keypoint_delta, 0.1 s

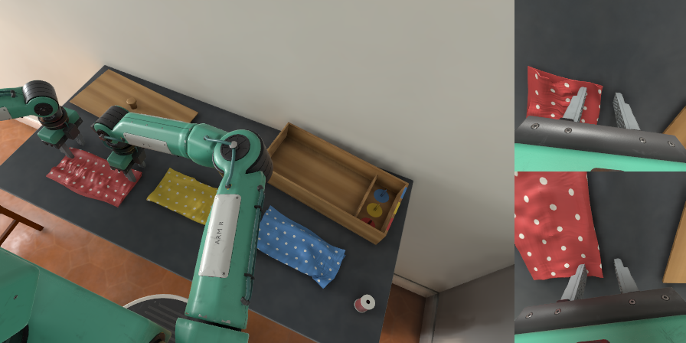R -319 842 502, -1 100 -3, 33 3 94, 44. L -520 842 579, -1 100 -2, 34 2 94, 44. Base. Camera 1706, 4 85 52, 100 -5 0

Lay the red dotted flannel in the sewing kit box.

R500503499500500503497500495 L500503500498500493501499501 B500500500
